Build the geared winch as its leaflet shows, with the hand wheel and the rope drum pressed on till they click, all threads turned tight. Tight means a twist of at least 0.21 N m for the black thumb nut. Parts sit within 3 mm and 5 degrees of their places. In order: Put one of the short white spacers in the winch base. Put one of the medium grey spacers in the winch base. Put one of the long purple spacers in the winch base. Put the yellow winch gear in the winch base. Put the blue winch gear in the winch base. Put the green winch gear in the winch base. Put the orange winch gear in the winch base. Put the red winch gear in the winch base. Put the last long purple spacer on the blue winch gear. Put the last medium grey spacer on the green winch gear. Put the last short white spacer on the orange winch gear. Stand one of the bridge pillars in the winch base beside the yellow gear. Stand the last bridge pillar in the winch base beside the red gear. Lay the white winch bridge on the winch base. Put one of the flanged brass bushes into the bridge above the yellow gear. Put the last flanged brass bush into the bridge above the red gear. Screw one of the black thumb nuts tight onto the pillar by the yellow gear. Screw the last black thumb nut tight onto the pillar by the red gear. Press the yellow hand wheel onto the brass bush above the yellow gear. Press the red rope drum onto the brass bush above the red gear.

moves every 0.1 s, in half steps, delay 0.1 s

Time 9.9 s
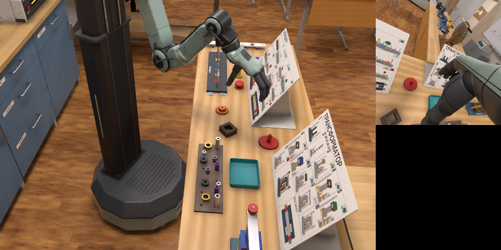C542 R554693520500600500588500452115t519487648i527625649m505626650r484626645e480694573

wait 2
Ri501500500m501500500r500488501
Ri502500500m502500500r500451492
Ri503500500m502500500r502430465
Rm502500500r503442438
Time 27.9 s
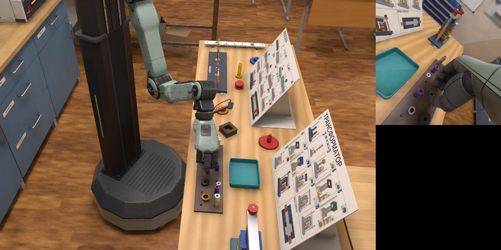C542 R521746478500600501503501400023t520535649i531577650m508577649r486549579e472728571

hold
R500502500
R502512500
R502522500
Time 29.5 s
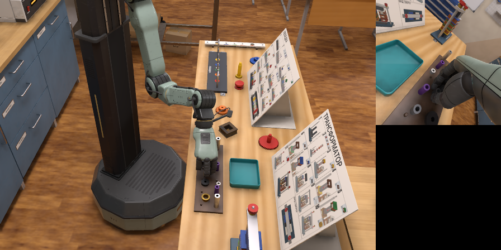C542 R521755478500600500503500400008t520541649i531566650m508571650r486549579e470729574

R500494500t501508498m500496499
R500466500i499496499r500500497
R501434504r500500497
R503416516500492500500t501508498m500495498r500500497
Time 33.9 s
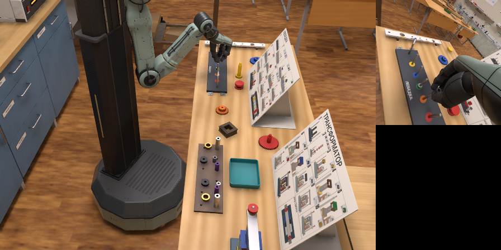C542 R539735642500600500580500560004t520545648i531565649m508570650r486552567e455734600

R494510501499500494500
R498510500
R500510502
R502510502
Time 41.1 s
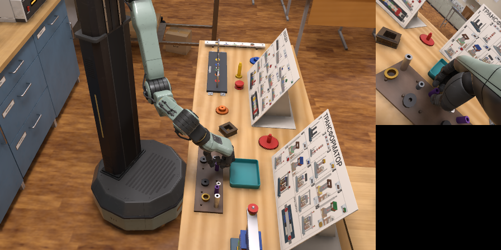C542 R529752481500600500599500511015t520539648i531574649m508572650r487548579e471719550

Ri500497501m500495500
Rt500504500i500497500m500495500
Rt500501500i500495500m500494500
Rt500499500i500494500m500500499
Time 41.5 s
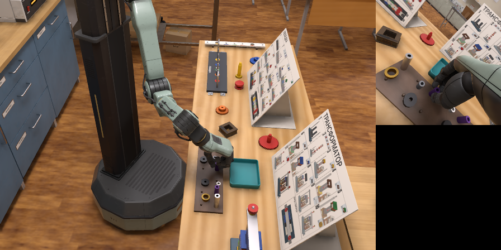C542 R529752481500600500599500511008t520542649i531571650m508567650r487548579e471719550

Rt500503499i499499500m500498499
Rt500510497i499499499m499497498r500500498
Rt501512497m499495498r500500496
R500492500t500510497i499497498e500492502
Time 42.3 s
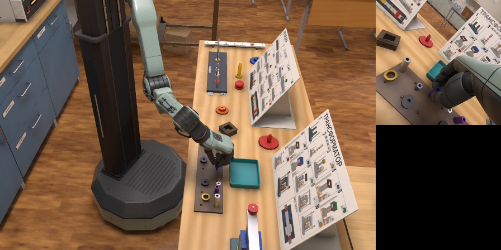C542 R529746481500600500599500511005t520544648i531570650m508565650r487548573e471712549

R500456500e500460500
R500460500r500501497e500460500
R500462500e500460502
R500468500r500501498e498460502
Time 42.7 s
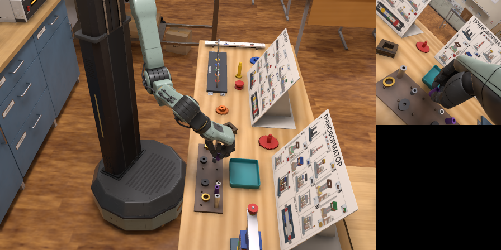C542 R529736481500600500599500511005t520544648i531570650m508565650r487550570e471703549

R500482502e499470504
Rt499508498r500502498
R500500500
hold
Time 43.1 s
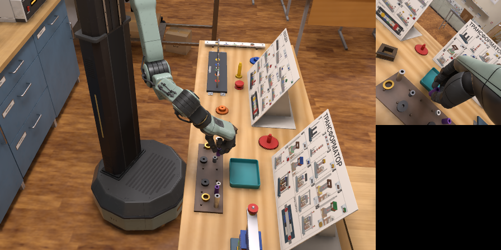C542 R529732481500600500599500511005t520544648i531570650m508565650r486551568e471699550

hold
hold
R502494536500496500500
R506488574500490500500
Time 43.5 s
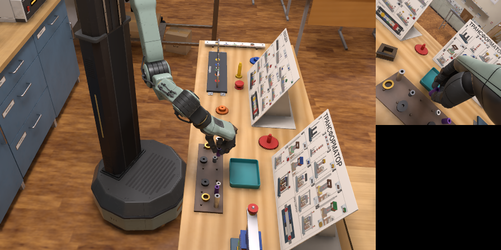C542 R529732484500600500599500512005t519544649i531570650m508565650r486552567e471700552

R508486596500488500500
R507486606500488500500t500510496i499495498m500495498
R506488609500488500500t500511496i499494498
R508488608502486500500t500512496m500494498
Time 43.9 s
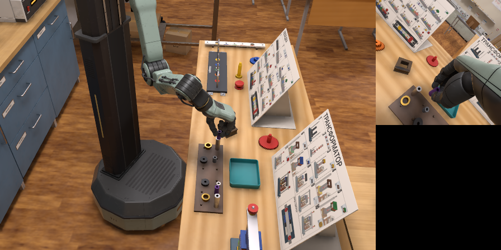C542 R531729503500600499598500520005t519544648i531570650m508565650r486552567e469705562

R508486608502486500500
R508486608502486502500
R508486608502486502500
R506486609502486500500
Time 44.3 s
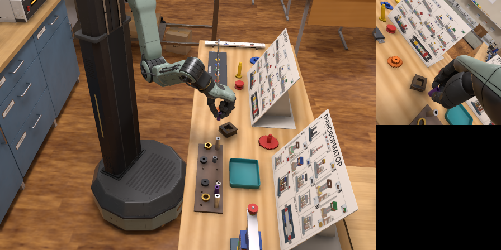C542 R533725530500600499595501531004t519544648i531570650m508565650r486552567e465711579

R506486609504486499500
R508486608504488499500
R508486608502488500500
R508486608502486500500
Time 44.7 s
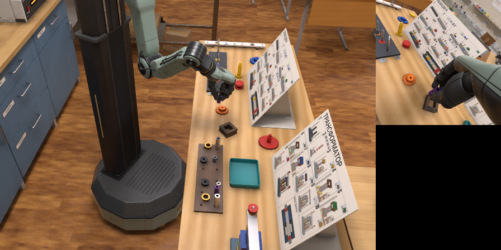C542 R534722554500600499592501540004t519544648i531570650m508565650r486552567e461713590

R508486608502486500500
R506486609502486500500
R506486609502486500500
R508486608504488499500
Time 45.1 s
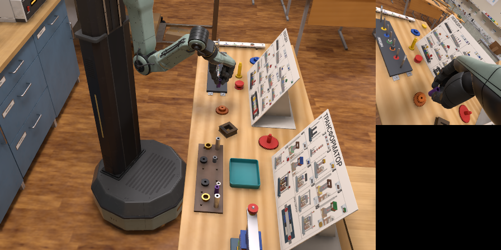C542 R535719574500600498588501548004t519544648i531570650m508565650r486552567e457714596

R508486608504488499500
R508486608502486500500
R507486606502486500500
R507486604504488499500
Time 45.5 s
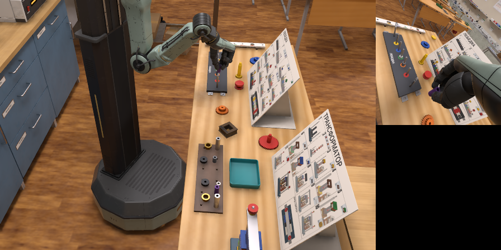C542 R537716601499600498582502558004t519544648i531570650m508565650r486552567e453714599

R507486602504488499500
R507486602504486497500t501511497i498493498m500494497
R506488588504488497500
R505490570502492500500
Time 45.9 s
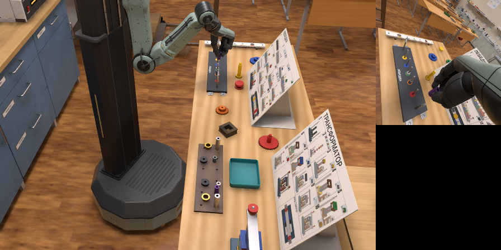C542 R538713622500600499576501565004t520544648i531570650m508565650r486552567e455714599

R503494540
hold
Rt500509497i499494498m499495498
R500500500t500507498i499495499m499496498
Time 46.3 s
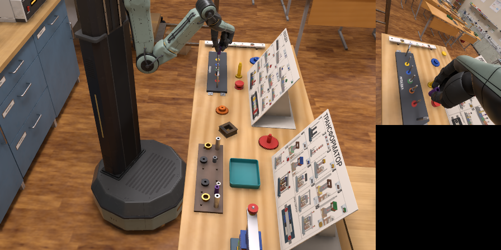C542 R538712627500600499575501566005t520544648i530570650m508565650r486552567e457714600

R500500502502498500500
R500508502i499495498e500508500
R500522500e500524500
R500538498e498536500
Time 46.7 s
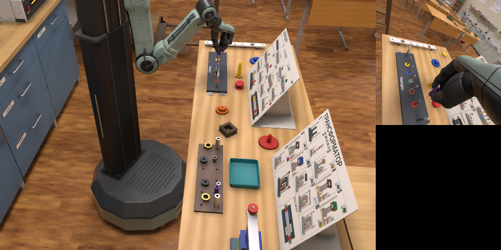C542 R538715628500600500575500567005t520543649i530570650m508565650r486552567e456716600

R500548498e492540499
R500550500e492540499
R500542500e496540501
R500536500e502540500
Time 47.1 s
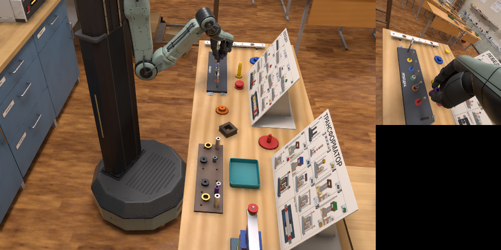C542 R538725627500600500574500567005t520543649i530570650m508565650r486552567e455725600

R500538500e500540500
R500536500e504540499
R500522500e512536500
hold
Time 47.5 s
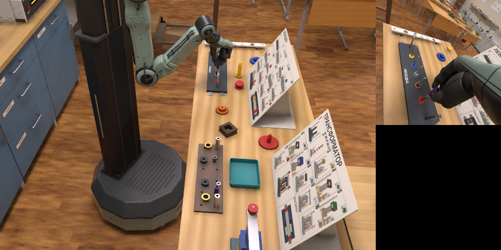C542 R538732627500600500575500567005t520543649i530570650m508565650r486552567e455731600

hold
hold
hold
hold
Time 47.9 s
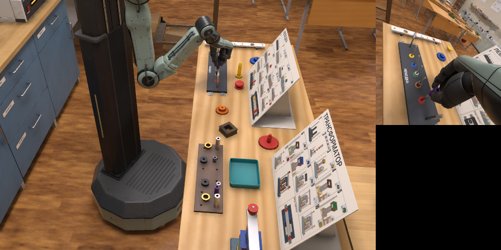C542 R538732627500600500575500567005t520543649i530570650m508565650r486552567e457734600

R500502500t499508498m500497499
R502506500
R502510500
R500510498
R500510500
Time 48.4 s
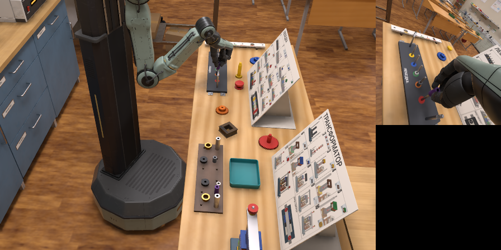C542 R539734627500600500574500567005t519544649i530570650m508565650r486552567e456734600

R500510500
R500512500
R500512500
R500508500
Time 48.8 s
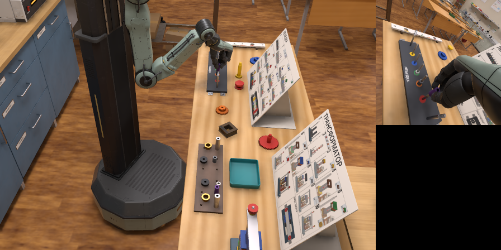C542 R539736627500600500575500567005t519544649i530570650m508565650r486552567e454734600

hold
hold
R500522500
R498544500
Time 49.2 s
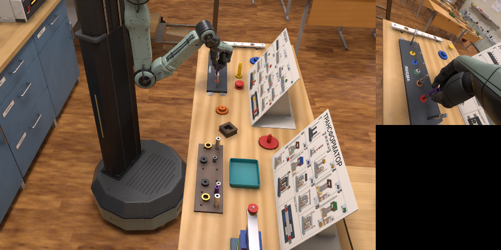C542 R539737627500600500575500567005t519544649i530570650m508565650r486552567e452734599

R498550500
R500546500t500509497m500496498
R500538500t500511496i499495498m500495497
R498526500t500509497i499496499m500496498
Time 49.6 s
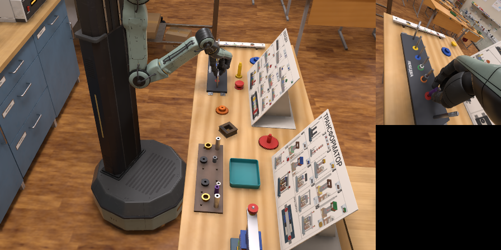C542 R539747627500600500574500567005t519544649i530570650m508565650r486552567e446734599

R500514500t500502500i500498500m500499500
Rt500499500i499500500m500501500
Rt500499500i500500499m500501500
Rt500499500i500501500m500501500
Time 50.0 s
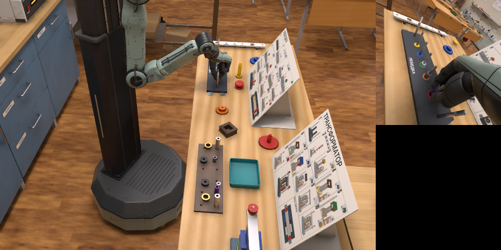C542 R538751627500600500574500567007t519542649i530571650m508566650r486552567e444733599

Rt500499500i500501500m500502500
Rt500497500i500503500m500504500
Rt500494500i500508500m500510500r500498504
Ri500507500m500510500r500497507
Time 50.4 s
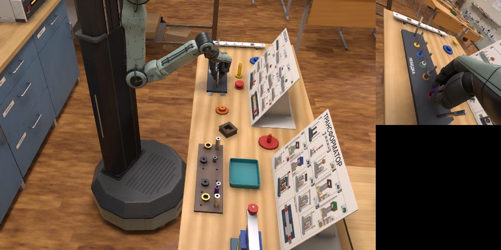C542 R539751627500600500575500567010t519541649i530572650m508568650r486552567e443733599

Ri500503500m500506500r500497508
R500496500i500499500r500499507
R500468500i500498500m500499500r500500505
R502438502t500498500i501500500m500501500r500500503
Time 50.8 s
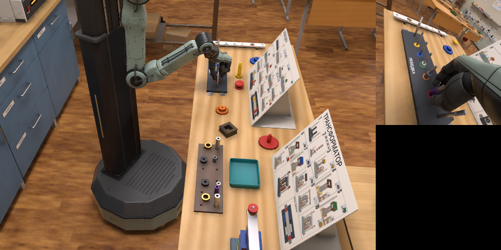C542 R538750627500600500575500567022t519536649i531577650m508577650r487549577e445734599

R520426509500502500500i500501500r500500502
R544430519500506500500
R566450532498506502500
R582472541500506502500
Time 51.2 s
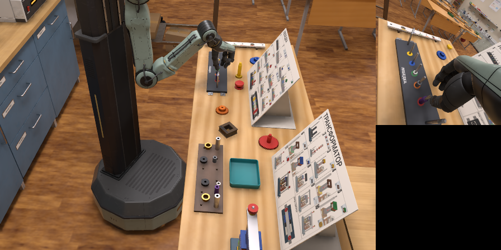C542 R545734630501600500576500564025t519534649i531578650m508578650r487549579e463733601

R588488542500506500500
R581498539500506498500
R564508532502506498500
R544516521502506498500
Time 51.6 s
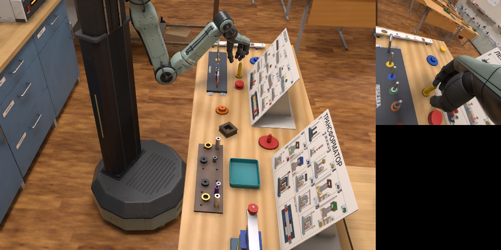C542 R561732638499600499579501561025t519534649i531578650m508578650r487549579e477731604

R524514510
hold
hold
hold
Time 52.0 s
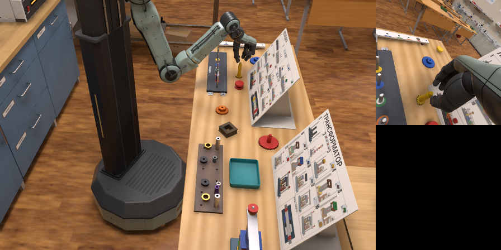C542 R568735642500600500580500559025t519534649i531578650m508578650r487549579e480730605

R498510500
R498524502
R498542502
R498554500
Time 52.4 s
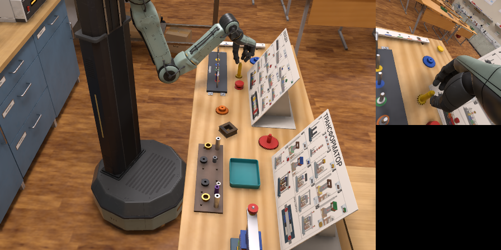C542 R567738642500600500580500559025t519534649i531578650m508578650r487549579e476731605

R498560498
R500560500t501503500i500499500m500498500
R500550500t501506500i500495500m500495500
R500534500m500495500
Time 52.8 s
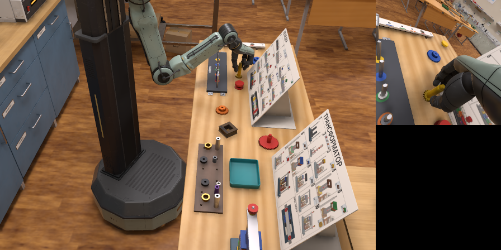C542 R567750642500600500580500559024t519534649i531578650m508578650r487549579e471732604

R500516500t500505500i500495500m500494500
Rt500505500i500495500m500495500
Rt500505500i500495500m500494500
Rt500501500i500499500m500494500
